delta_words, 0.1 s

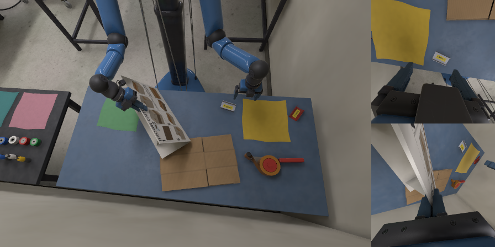R -250 782 364, 62 77 -18, 74 -50 45, 7. L 256 844 449, 0 100 0, -100 0 10, 94. Base. Camera 1067, -6 94 34, 100 6 0

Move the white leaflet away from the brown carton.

R left 21 up 2 near 8 cw 6 close 7 L right 0 B500500500
